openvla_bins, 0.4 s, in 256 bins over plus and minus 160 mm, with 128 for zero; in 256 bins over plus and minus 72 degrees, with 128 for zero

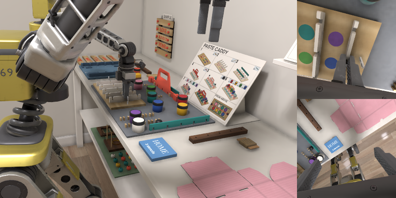R 141 -159 634, -6 93 37, 4 38 -93, 110. L -104 -17 1204, -6 93 37, 41 37 -84, 5. Base. Camera 487, 6 -93 -37

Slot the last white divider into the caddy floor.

128 128 128 128 128 128 255 128 131 129 128 128 128 1 128 128 128
